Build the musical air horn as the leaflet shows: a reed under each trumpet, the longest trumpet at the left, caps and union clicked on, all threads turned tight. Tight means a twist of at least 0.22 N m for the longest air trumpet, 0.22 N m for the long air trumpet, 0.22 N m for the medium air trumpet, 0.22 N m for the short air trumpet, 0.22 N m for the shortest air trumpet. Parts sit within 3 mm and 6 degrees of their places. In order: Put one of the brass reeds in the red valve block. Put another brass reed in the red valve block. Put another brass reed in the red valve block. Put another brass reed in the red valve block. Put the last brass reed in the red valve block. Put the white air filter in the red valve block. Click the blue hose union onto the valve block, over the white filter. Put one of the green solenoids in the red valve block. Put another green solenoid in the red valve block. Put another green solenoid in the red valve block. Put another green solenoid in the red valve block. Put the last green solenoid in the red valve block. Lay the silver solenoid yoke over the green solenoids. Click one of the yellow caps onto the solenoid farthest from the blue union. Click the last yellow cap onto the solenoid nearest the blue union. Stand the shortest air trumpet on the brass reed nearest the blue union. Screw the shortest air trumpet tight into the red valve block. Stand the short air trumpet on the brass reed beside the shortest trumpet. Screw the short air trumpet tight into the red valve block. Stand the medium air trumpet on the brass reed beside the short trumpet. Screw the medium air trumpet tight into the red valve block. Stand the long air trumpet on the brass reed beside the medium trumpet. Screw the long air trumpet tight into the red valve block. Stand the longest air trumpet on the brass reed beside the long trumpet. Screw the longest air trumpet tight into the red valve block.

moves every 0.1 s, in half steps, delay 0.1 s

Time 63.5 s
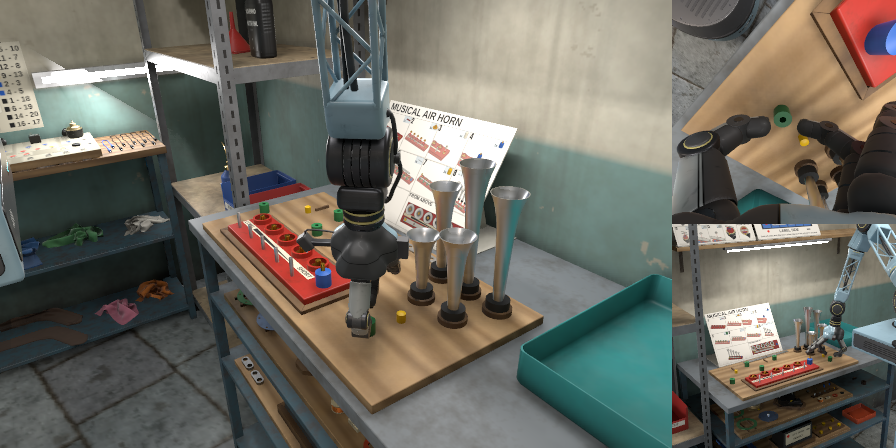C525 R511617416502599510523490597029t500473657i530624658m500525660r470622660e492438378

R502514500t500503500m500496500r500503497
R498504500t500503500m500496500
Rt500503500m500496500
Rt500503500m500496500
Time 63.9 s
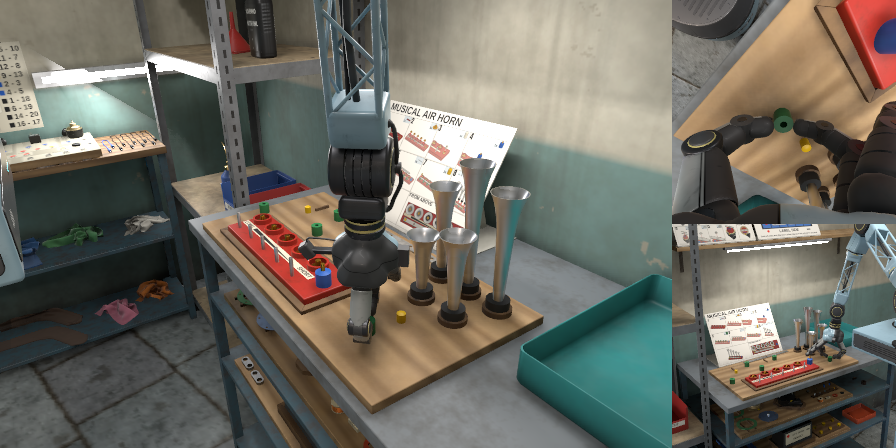C525 R511619417502599510523490597022t500476658i530624658m500521660r470621660e493440380

Rt500499500m500499500
Rt500501499i500499500m500497499r500502498
Ri500496503m500496498r500499501
Ri500495504r500497502
R500498500t500503499i500497502m500495498r500497502
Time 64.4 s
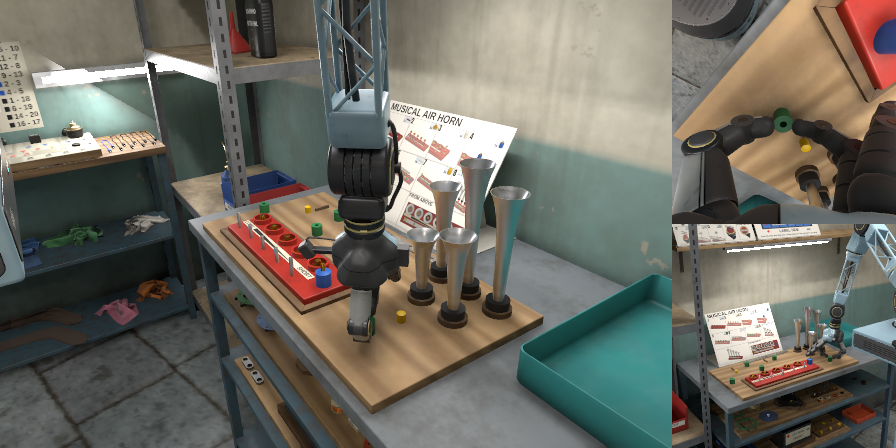C525 R511619417502599510523490597020t500476658i530618663m500520660r470619662e492440380

R500482500r500497502e497488480
R496462504i500502499m500496499r500494504e490474469
R485448517t500503499i500503498m500496499r500493505e478462478
R472442534t500503499i500502499m500496499r500492505e470456494
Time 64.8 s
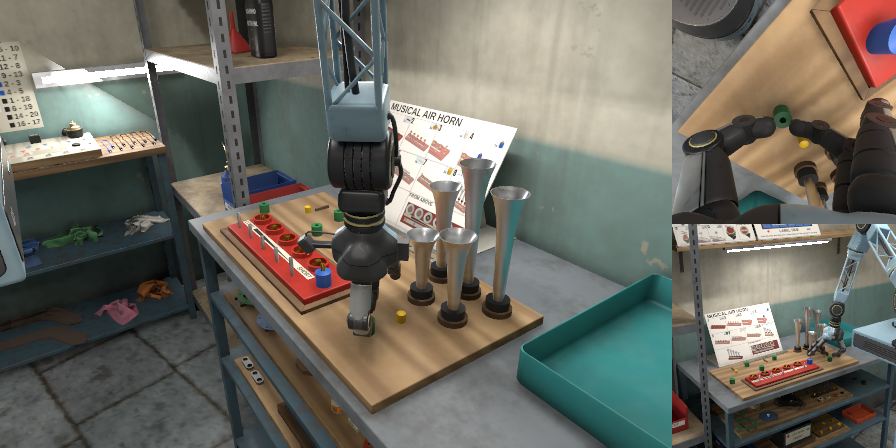C525 R510615417503599510523490597015t500478657i530612668m500516658r470615664e491437377

R456444553t500500501i500511491m500501502r500512490e461454519
R441448566t500503501m500499502e457456539
R433458575t500504501m500498502r500513490e454464555
R452476556t500505501m500496501e469480542
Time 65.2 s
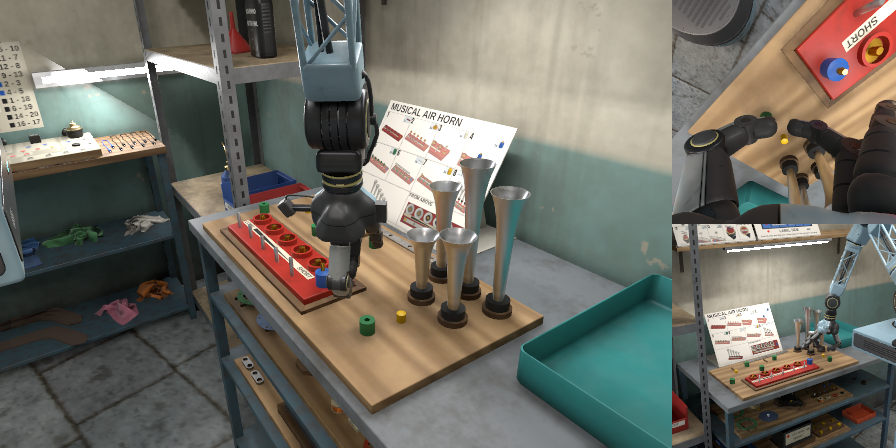C525 R500602429503599510523489597011t500480658i530622659m500514660r470622659e480425384

R480492526t500505500m500495500
Rt500505500m500495500
Rt500504500m500496500
R506496494500500500500t500497500m500507500
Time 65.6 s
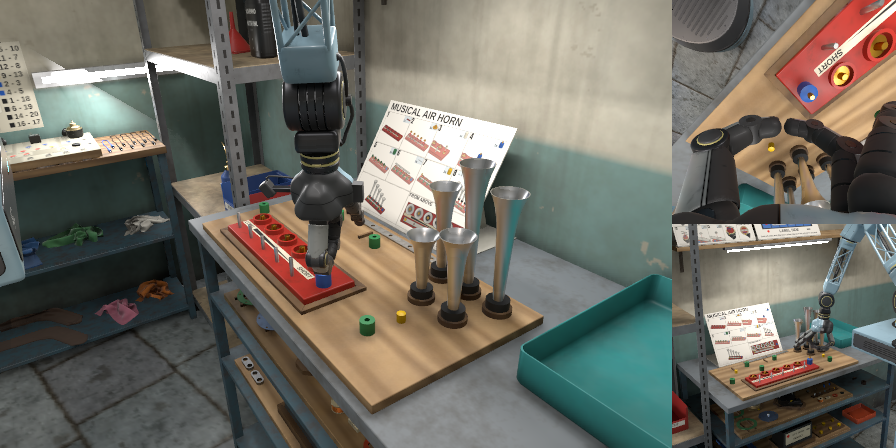C525 R496600434503599510523490597001t500485658i530623658m500509660r470625657e479424386

R515490483t500492500m500511500
R531498462t500488500m500514500
R548520442t500488500m500513500
R554542438t500490500
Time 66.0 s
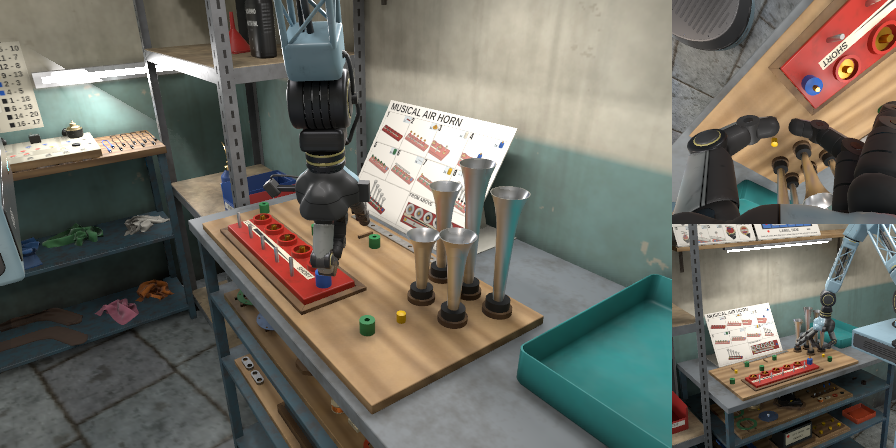C525 R500600429503599510523490597018t500478658i530623658m500520660r470625657e482425379

R550556442
R537558453t500497500
R524552472m500501500
R511536487
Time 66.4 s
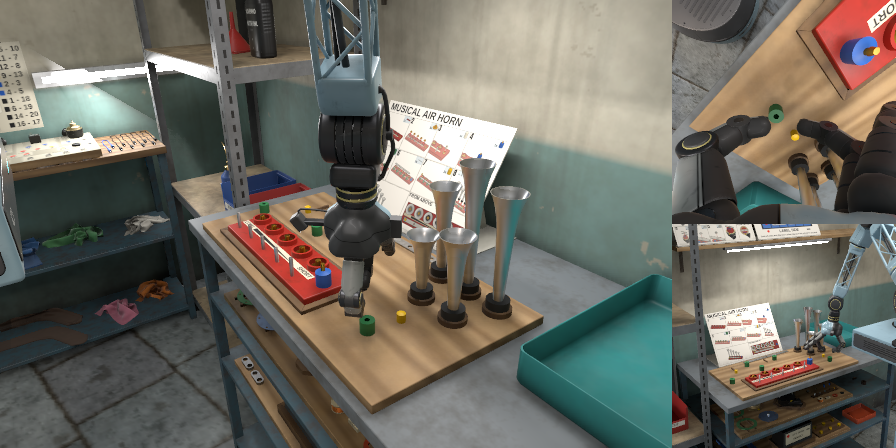C525 R510611418502599510523490597032t500471658i530623658m500527660r470625657e491435375

R504516498
R500502498
hold
hold
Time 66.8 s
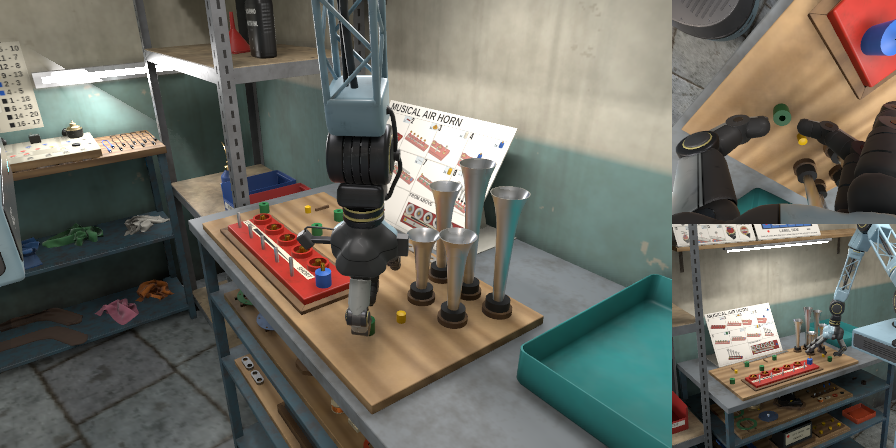C525 R510614417503599510523490597033t500471658i530623658m500527660r470625657e491436377

R500512502t500504500m500496500
R502524502t500506500m500495500
R502524502m500495500
R500514500m500495500
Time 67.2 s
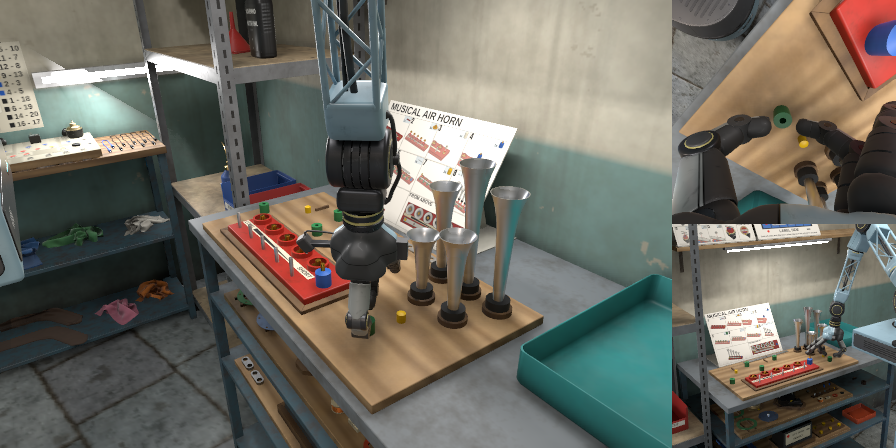C525 R511618417503599510523490597026t500474658i530623658m500523660r470625657e492439380

Rt500502500m500495500
Rt500497500m500495500
Rm500495500
Rt500501499i500501499m500498499r500499501
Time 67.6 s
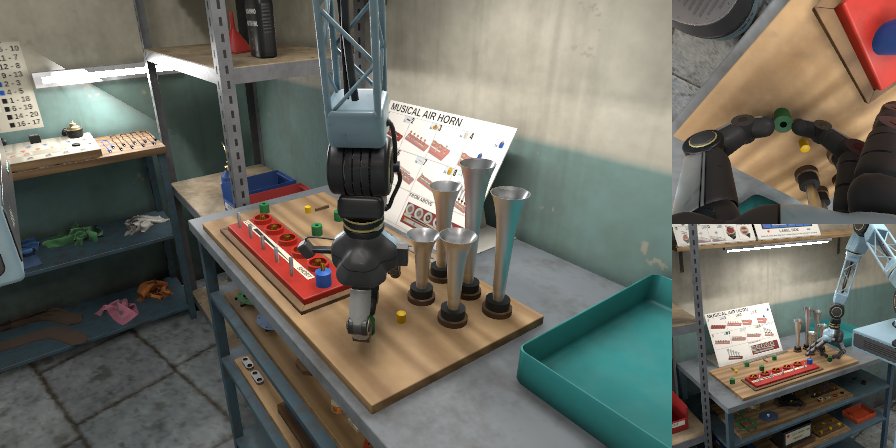C525 R511619417503599510523490597020t500475658i530623658m500519660r470625657e492439381

Rt500504498i500498502m500497497r500494505
Rt500506498i500493505m500495497r500493506
Ri500491507m500496498r500492506
R500496500t500504499m500497499r500492506
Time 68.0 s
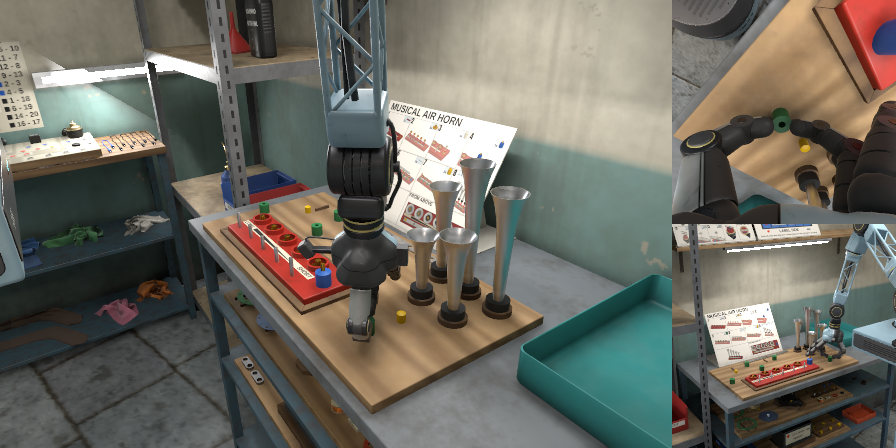C525 R511619417503599510523490597018t500476657i530620661m500517659r470620661e492439381

R500482500r500492506
R496464504i500504497r500492505
R485448517t500504499i500504497m500494498r500492505
R472442532i500503498r500493504e475460482
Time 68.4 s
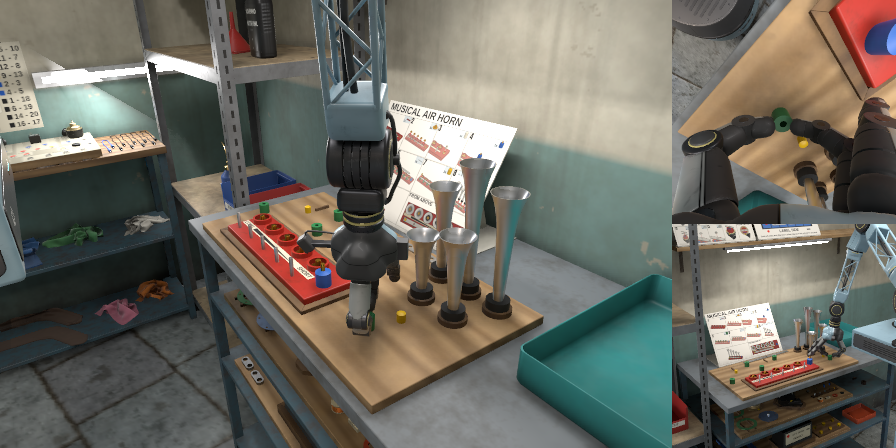C525 R510615417503599510524490597017t500477657i530609669m500518660r470611668e491436378

R458444553t500505498i500501499m500492497r500493504e466458506
R445450566i500499500r500492504e458458533
R433458577t500506498i500498501m500491496r500492504e454464553
R430466581i500495503r500494503e454470561
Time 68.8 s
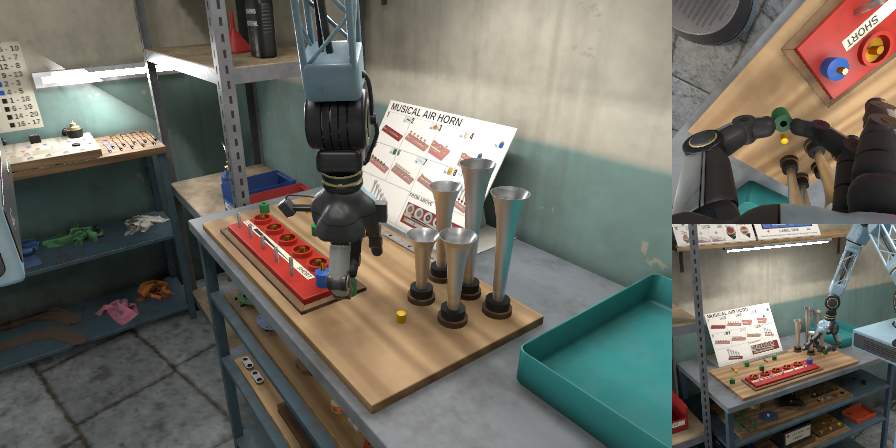C525 R502603427503599510523489597017t500477658i530610669m500517661r470602673e483427381

R432476581i500493504r500496502e455478567
R430484581e457486569
R431494577i500495503r500498501e459494573
R439504571t500505497i500495502m500491495e463502573
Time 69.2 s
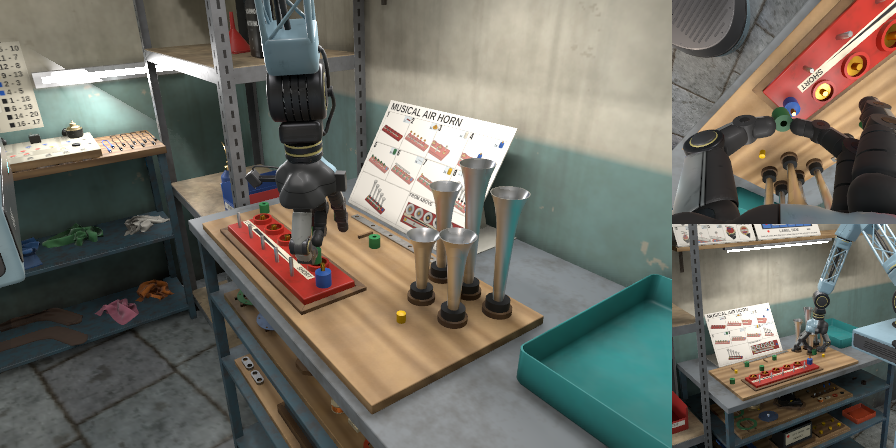C525 R485597447503599510524490597017t500478658i530603673m500518661r470596676e471422399

R458516551e474510562
R476522530
R489516513i500496502
hold
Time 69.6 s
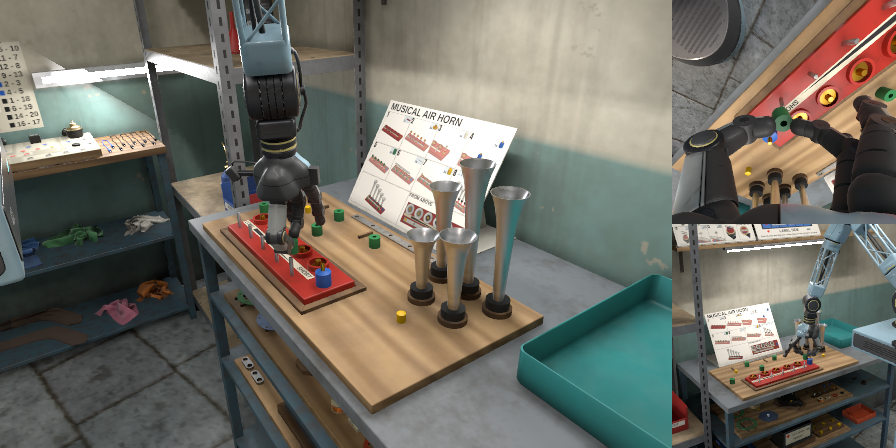C525 R477601457503599510524490597017t500478658i530598675m500518661r470595676e467424410

hold
hold
R502500500502500500500
R500500500504500500500
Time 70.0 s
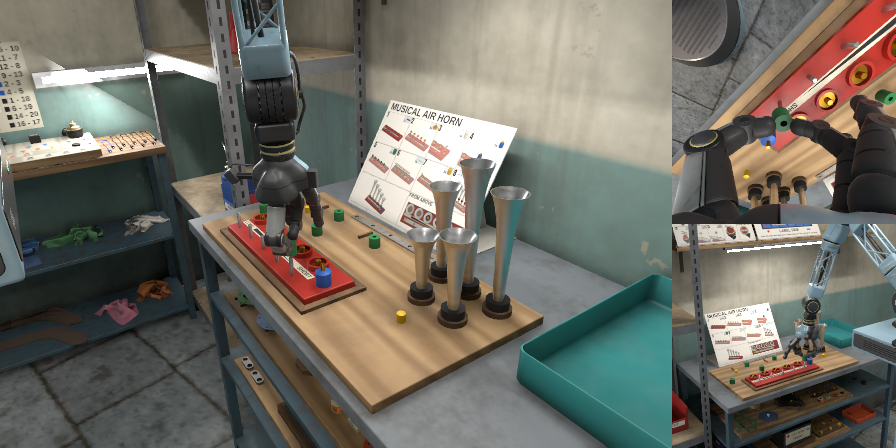C525 R477601457503599511523489597017t500478658i530595676m500518661r470595676e467424410

R500500498506500500500
R500500498506500500500
R500500498504500498500
R498500500504500498500
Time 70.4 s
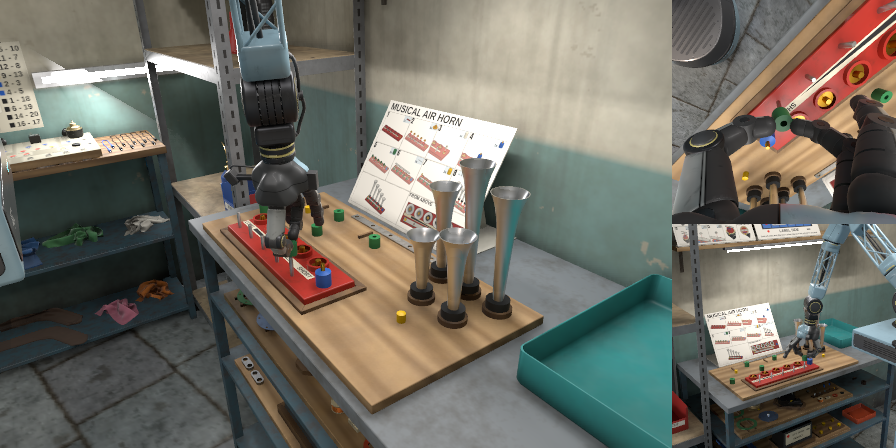C525 R477601457503599514523485596017t500478658i530595677m500518661r470595676e465423411

R498500500504500500500
R500500498504500500500
R502500496504500498500
R500500500506500498500
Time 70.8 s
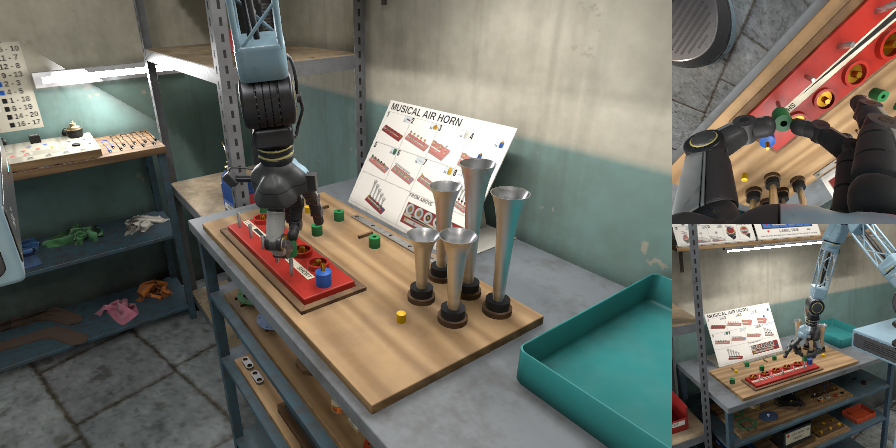C525 R477602456504599517523483596017t500478658i530595677m500518661r470595676e463423413

hold
R502502498504500500500
R502502496504500500500
R498504498504500498500
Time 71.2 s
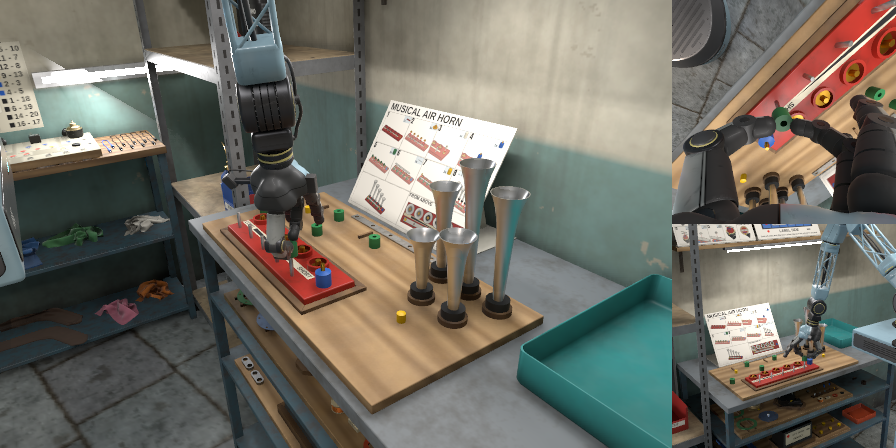C525 R477602456505598520523479595017t500478658i530595677m500518661r470595676e461422415

R498508500
R500514500502500500500
R502522500
R502528500
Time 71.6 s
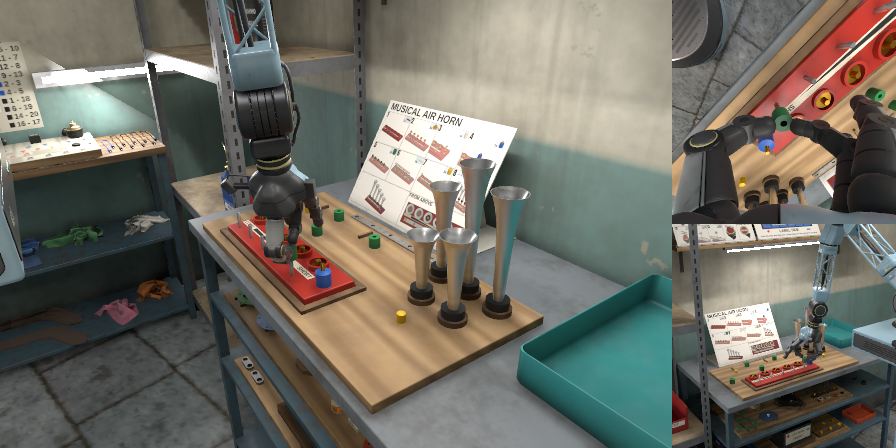C525 R477605456505597522523477595017t500478658i530595677m500518661r470595676e458425421

R498534500
R498534500
R500528498
R502520498
